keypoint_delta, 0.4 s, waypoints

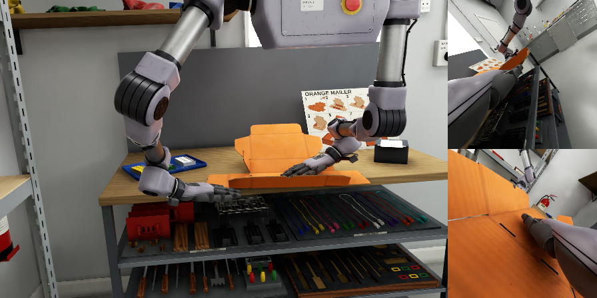R 285 455 1224, -28 96 -8, -94 -29 -16, 29, tips 56 104 74, 30 143 98, 5 154 101, -20 144 98, -44 122 85. L -48 452 1025, 37 91 18, -82 41 -39, 26, tips 55 -104 74, 30 -139 102, 5 -151 106, -20 -142 101, -44 -122 85. Base. Camera 1214, -1 23 97, 100 4 0

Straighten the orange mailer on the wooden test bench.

R495511494509498496536512500t499500500i499495504m500477519r501488511l500499501 L432482554501502493512498487i500499499m500497496r500497496l500500500 B500500500
